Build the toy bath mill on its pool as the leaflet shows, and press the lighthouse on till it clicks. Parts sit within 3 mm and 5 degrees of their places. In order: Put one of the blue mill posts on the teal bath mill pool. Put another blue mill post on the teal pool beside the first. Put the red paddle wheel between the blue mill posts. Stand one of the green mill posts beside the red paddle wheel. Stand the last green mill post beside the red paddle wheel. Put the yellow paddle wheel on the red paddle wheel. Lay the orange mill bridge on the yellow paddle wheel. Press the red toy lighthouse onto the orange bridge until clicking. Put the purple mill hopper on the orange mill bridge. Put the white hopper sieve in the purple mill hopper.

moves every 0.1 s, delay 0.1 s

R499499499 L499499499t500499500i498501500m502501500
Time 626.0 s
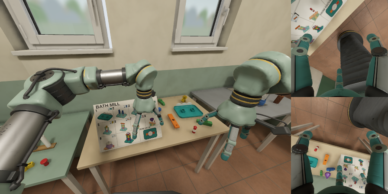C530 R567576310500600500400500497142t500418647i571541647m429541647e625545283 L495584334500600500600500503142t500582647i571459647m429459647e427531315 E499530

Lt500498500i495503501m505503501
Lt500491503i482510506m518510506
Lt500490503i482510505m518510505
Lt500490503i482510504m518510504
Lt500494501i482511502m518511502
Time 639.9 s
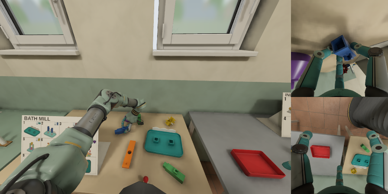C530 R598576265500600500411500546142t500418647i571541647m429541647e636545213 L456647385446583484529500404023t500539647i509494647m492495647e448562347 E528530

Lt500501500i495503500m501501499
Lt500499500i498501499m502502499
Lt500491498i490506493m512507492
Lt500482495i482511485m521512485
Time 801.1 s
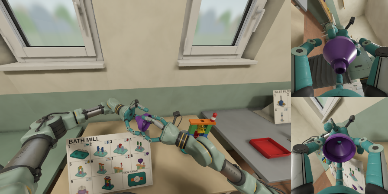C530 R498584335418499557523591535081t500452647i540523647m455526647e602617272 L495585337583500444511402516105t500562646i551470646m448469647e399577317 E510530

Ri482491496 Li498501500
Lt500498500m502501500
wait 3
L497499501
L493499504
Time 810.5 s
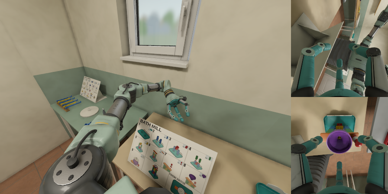C530 R659590275500600501533501405102t500444647i552530647m448530647e619538215 L544592353527543414566427484050t500534647i528484646m472484647e471560362 E550530

L472538537519486525500t500498499i497502499m503502499
L472539537519485524500t500493498i491505497m509505497
L472538536519483523500t500498499i498501499m502501499
L472538536519482521500t500492498i493504497m508505497
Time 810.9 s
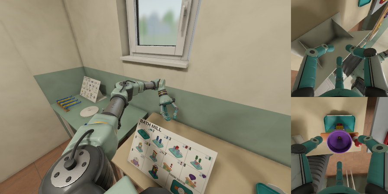C530 R659590275500600501533501405102t500444647i552530647m448530647e619538215 L534607368523569432588456485031t500525645i520489645m480489645e467557362 E550530

L472538536519481520500t500490497i489506495m512507495
R499499498 L473539536520480518500t500502501i501499501m499499501
L473539536520478517500t500499500i497502500m503501500
L473539536521478515500t500505503i507496504m492495504
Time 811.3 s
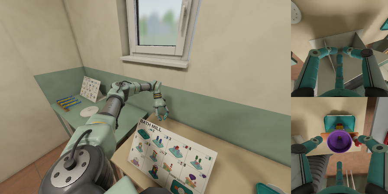C530 R659590275500600501533501405102t500444647i552530647m448530647e619538215 L523623383517588456598482501018t500520644i514492643m487492643e462558362 E550530

L473539536521477513500
L474539536521477511500
L474539534521477510500e495509500
R499499498 L477538531519479509500e501512500
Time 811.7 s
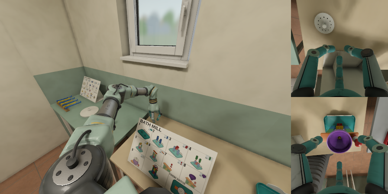C530 R659590275500600501533501405102t500444647i552530647m448530647e619538216 L513638398510598484596495527028t500523646i519489646m481489646e456561362 E550530

L482535525516483507500e505513500
L487531518511488504500
L493523510507493502500
L496515504
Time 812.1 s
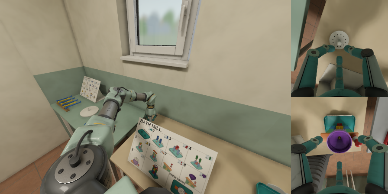C530 R659590275500600501533501405102t500444647i552530647m448530647e619538216 L507651407503600503589496545029t500523647i519489646m481489646e455565361 E550530

L499507500
hold
hold
hold
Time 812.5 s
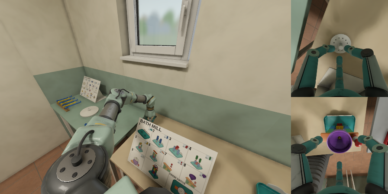C530 R659590275500600501533501405102t500444647i552530647m448530647e619538216 L506655408502600505589496546029t500523647i519489646m481489646e456567361 E550530

hold
L500498498
hold
L501498497
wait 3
L500500498
L501503498
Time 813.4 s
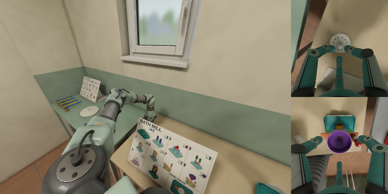C530 R659590275500600501533501405102t500444647i552530647m448530647e619538216 L507655408502600505589496546029t500523647i519489646m481489646e456567361 E550530

L501507497
L502510497501499500500
L501513497
L501514497
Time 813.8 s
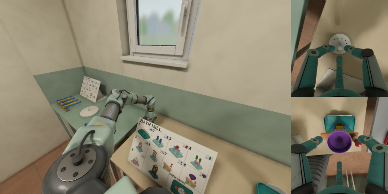C530 R659590275500600501533501405102t500444647i552530647m448530647e619538216 L507657408502600505588496546029t500523647i519489646m481489646e457569361 E550530

L501513498
L500511498
L500507499
L499504499
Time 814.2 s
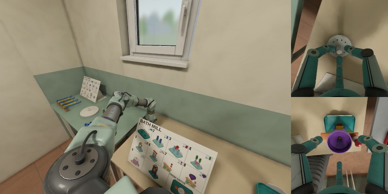C530 R659590275500600501533501405102t500444647i552530647m448530647e619538216 L508663407502600506588495547029t500523647i519489646m481489646e459572361 E550530

hold
L500499498
hold
L500498498
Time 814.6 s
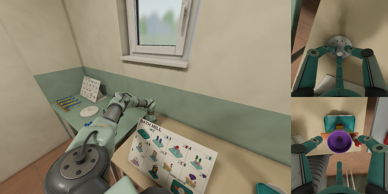C530 R659590275500600501533501405102t500444647i552530647m448530647e619538216 L508665408502600506588495547029t500523647i519489646m481489646e460573361 E550530

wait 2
Lt500495500i497502500m504502500
hold
Lt500495500m504502500
Lt500495500i497502500m504503500
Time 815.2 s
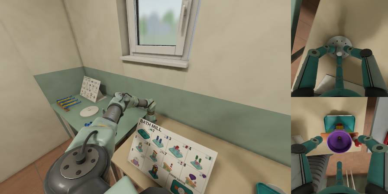C530 R659590275500600501533501405102t500444647i552530647m448530647e619538216 L508665408502600506588495547024t500519647i518490646m483490646e460573361 E550530

Lt500495500i497502500m504503500
Lt500495500i497502500m504503500
Lt500495500i496502500m504502500
Lt500499500m502501500
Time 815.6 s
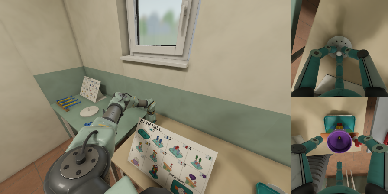C530 R659590275500600501533501405102t500444647i552530647m448530647e619538216 L508665408502600506588495547014t500514647i514492646m487492647e460573361 E550530

Lt500498499i498501499m503502499
Lt500495497i494504497m507504496
Lt500492496i491505495m510506494
Lt500494497i493504496m508505495
hold
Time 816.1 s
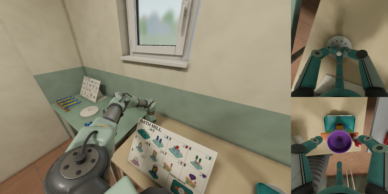C530 R659590275500600501533501405102t500444647i552530647m448530647e619538216 L507665408502600506588495547011t500512646i513493646m488493647e460573361 E550530

Lm507504496
hold
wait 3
R499497498 L500496498
R499492498 L500493498
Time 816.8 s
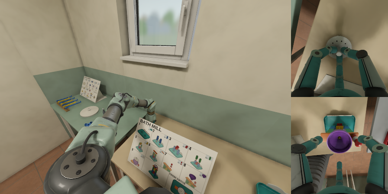C530 R659589275500600501533501405102t500444647i552530647m448530647e619538216 L508665407502600506588495547011t500512646i513493646m488493646e460573361 E550530

R499488498 L499488498
R499485498 L499482499500500501500
R498485498 L499478499
R498485498 L500476498
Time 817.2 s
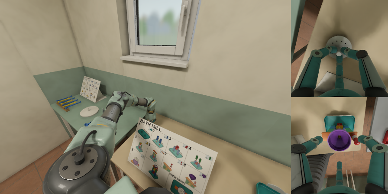C530 R659586275500600501533501405102t500444647i552530647m448530647e618536216 L507660408502600506588496547011t500512646i513493646m488493646e458571361 E550530

R499488497 L500479498
L500484498
L500489498
hold
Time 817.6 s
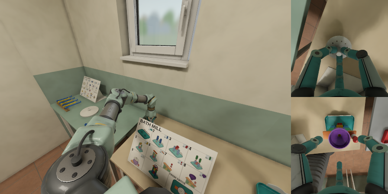C530 R659582275500600501533501405102t500444647i552530647m448530647e617534218 L507654408501600506588496547011t500512646i513493646m488493646e457567361 E550530

hold
hold
hold
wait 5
R499500497 L499498499 B501497497
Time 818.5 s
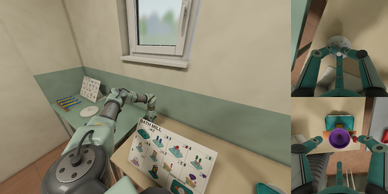C530 R659582275500600501533501405102t500444647i552530647m448530647e617534218 L508653407501600506588496547011t500512646i513493646m488493646e457566361 E550530

B505487487
R501500496 B511472473
B516459460
B519450451
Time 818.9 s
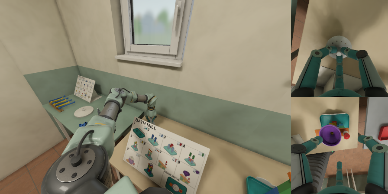C530 R661581273501600500533500405102t500444647i552530647m448530647e621534215 L510654406502600505588496547011t500512646i513493646m488493646e461566359 E550530

B520444446
B520444446
B519449450
B516459459
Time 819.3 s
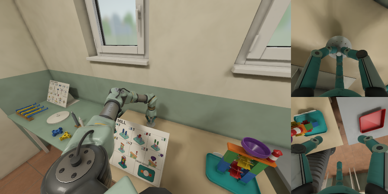C530 R659583274499600501533501405102t500444647i552530647m448530647e612534221 L507653407501600506588497547011t500512646i513493646m488493646e449566362 E550530

B511471471
L495501502500500499500 B505486485
L496501502
hold
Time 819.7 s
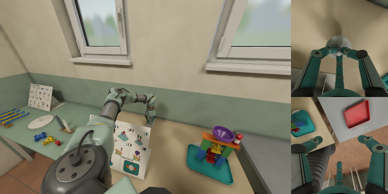C530 R658583275500600501533501405102t500444647i552530647m448530647e615533219 L505653408501600506588496547011t500512646i513493646m488493646e453566363 E550530

hold
hold
hold
hold
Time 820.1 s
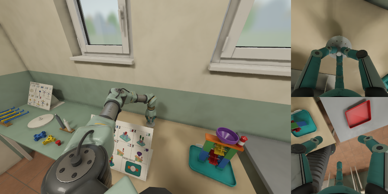C530 R660582274500600500533500406102t500444647i552530647m448530647e618534217 L508654407502600506588496547011t500512646i513493646m488493646e457566361 E550530

hold
hold
hold
hold
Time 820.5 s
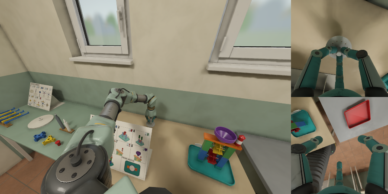C530 R659582275500600501533501405102t500444647i552530647m448530647e617534218 L507653408501600506588496547011t500512646i513493646m488493646e456566361 E550530

hold
E496500
E477500
E446500
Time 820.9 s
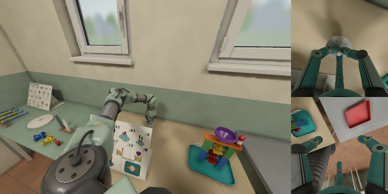C530 R659582276500600501533501406102t500444647i552530647m448530647e617534218 L506653408501600506588496548011t500512646i513493646m488493646e455566361 E550530

E412500
E387500
E377500
E386500
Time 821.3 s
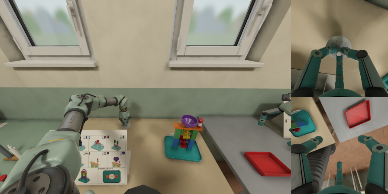C530 R624582339500600501570501428102t500444647i552530647m448530647e610534269 L430653395499600506560496580011t500512646i513493646m488493646e404566332 E525530

E412500
Li493503496m506505496 E447500
hold
hold
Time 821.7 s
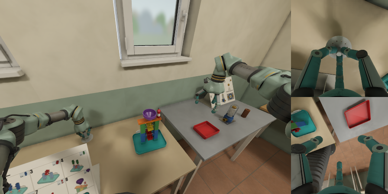C530 R586582371500600501587501451102t500444647i552530647m448530647e593534300 L385653369497600505535496594011t500512646i513493646m488493646e377566300 E508530

hold
hold
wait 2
L506493499
L512488499500499500500
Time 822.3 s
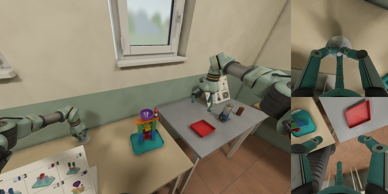C530 R584582373500600501588501453102t500444647i552530647m448530647e592534302 L382653367497600505533496594011t500512646i513492645m488494646e376566298 E507530

L522479499500498500500
L531472500500496500500i494504497m507504497
L540464501501496500500
L545460501501495500500
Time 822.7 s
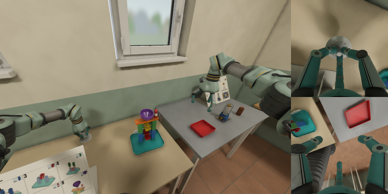C530 R584582372500600501588501453102t500444647i552530647m448530647e592534302 L389647367497600505531496595011t500512646i513492645m488494646e376563298 E507530

L547457501500495500500
L547457500500495499500
L547457501500495499500
L547457500500495499500
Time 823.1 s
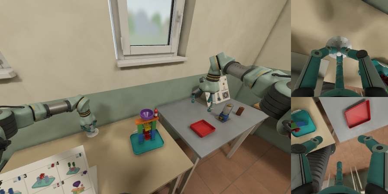C530 R584582373500600501588501453102t500444647i552530647m448530647e592534302 L405633368497600506525495597011t500512646i513492645m488493646e379556301 E507530

L548457501500495500500
L548457501500495500500
L547457501500495500500
L547457501500495499500
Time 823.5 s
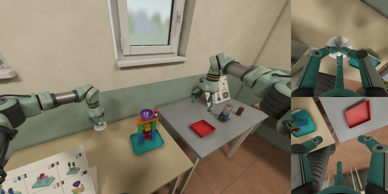C530 R584582372500600501588501453102t500444647i552530647m448530647e592534302 L422618369497600506518495598011t500512646i513492645m488493646e385548306 E507530

L547458501500495499500
L547458501500495499500
L547458500500495500500
L547457501501495500500i494504497m508503496
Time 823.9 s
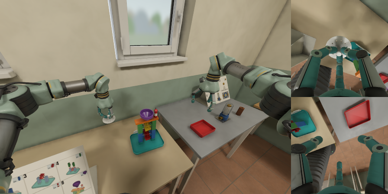C530 R584582372500600501588501453102t500444647i552530647m448530647e591534302 L439602370497600506512495599011t500512646i513492645m488493646e395540312 E507530

L547457501501495500500
L547458501500495499500
L548463500500495499500
L549469501500495499500
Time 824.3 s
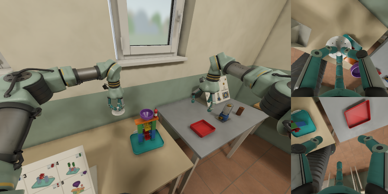C530 R584582372500600501588501453102t500444647i552530647m448530647e591534302 L457587370497600506505494600011t500512646i513493646m488493646e408531316 E507530

L551481501501494500500
L553492501501494500500
L555505501501495499500
L555513501500496499500
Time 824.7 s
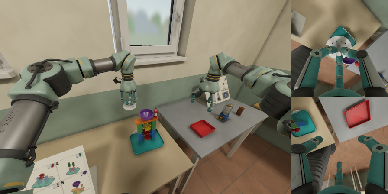C530 R584582372500600501588501453102t500444647i552530647m448530647e591533302 L478579372497600506497494600011t500512646i513493646m488493646e429526321 E507530

L550519501500496499500
L541520500501496500500
L528519500
L516516499
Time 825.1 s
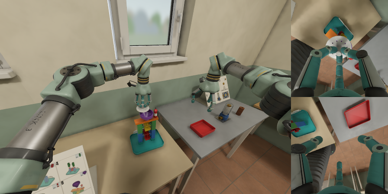C530 R584582372500600501588501453102t500444647i552530647m448530647e591533302 L494585372497600506492494600011t500512646i513493646m488493646e440530324 E507530

L506512499500499499500
L501508498m507505496
hold
hold
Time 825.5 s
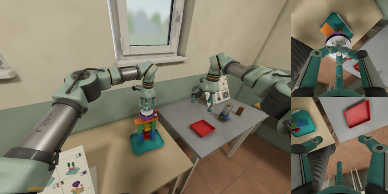C530 R584582372499600501588501453102t500444647i552530647m448530647e591533302 L499591372497600506491493599011t500512646i513493646m488493646e444534325 E507530

hold
L499499498
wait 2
L498499499
hold
L498500499
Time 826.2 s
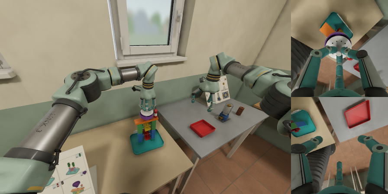C530 R584582372499600501588501453102t500444647i552530647m448530647e591533302 L499591372498600506491493599011t500512646i513493646m488493646e444534325 E507530

L498501498
L498503498
L497504498
L497506498499500500500
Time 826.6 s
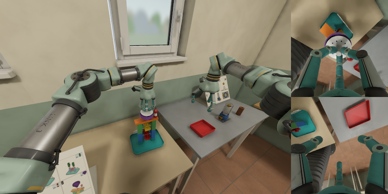C530 R584582372499600501588501453102t500444647i552530647m448530647e591533302 L498592372498600506491493599011t500512646i513493646m488493646e443535325 E507530

L498507498
L499508499
L499507499
L499505499
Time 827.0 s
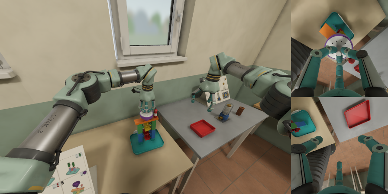C530 R584582372500600501588501453102t500444647i552530647m448530647e591533302 L498595372498600505491494599011t500512646i513493646m488493646e443537326 E507530

L499503498
hold
L499500498
hold
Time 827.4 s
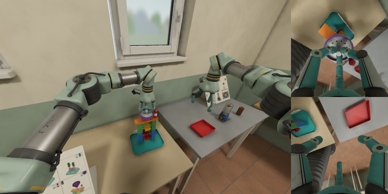C530 R584582372500600501588501453102t500444647i552530647m448530647e591533302 L498597372498600506491494599011t500512646i513493646m488493646e443537326 E507530

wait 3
L498500498
L497501498
hold
Lt500493497i493503497m508505496
Lt500492496i492504496m509505495
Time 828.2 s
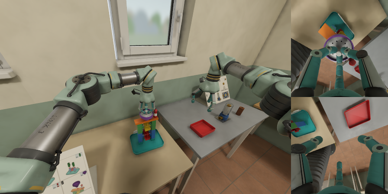C530 R584582372499600501588501453102t500444647i552530647m448530647e591533302 L498597372498600506491494599011t500512646i513493646m488493646e442537326 E507530

Li491505496m510506495
hold
Lt500502499i501499499m500500499
Lt500503500i502499500m498499500
Lt500503500m498498500
L498500499t500504500i502498500m498498500
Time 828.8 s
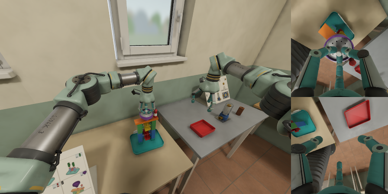C530 R584582372499600501588501453102t500444647i552530647m448530647e591534302 L498597372498600505491494599014t500514646i514492645m487493646e442537326 E507530

Lt500504500i502498500m498498500
Li502498499m497499499
Li504498501m497499500
Lm496498500
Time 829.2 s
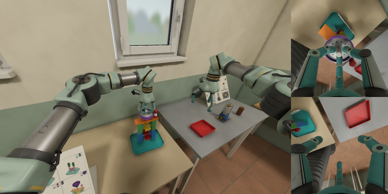C530 R584582372500600501588501453102t500444647i552530647m448530647e591533302 L498597372498600505491494599021t500518646i516490645m484491645e442538326 E507530

Lt500501501m496498501
hold
hold
L499495498
L499490498
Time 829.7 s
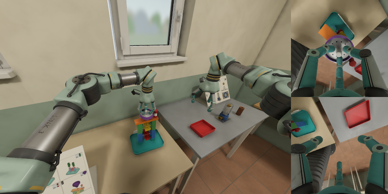C530 R584582372499600501588501453102t500444647i552530647m448530647e591533302 L498597372498600505491494599026t500519647i519489646m480489646e442537326 E507530

L498482498
L496476497
L489472492
L481473487
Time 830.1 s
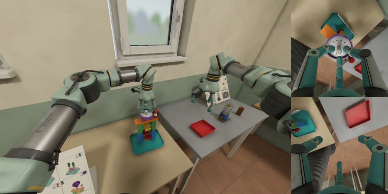C530 R584582372499600501588501453102t500444647i552530647m448530647e591533302 L497592372498600506491494599026t500519647i519489646m480489646e442534325 E507530

L471475480
L463479474
L460484472
L462487474
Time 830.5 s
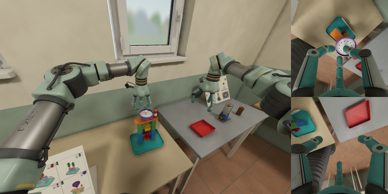C530 R584582372499600501588501453102t500444647i552530647m448530647e591533302 L488583366498600506491494599026t500519647i519489646m480489646e431528322 E507530

L471491480
L480493486
L490497492
L496498496
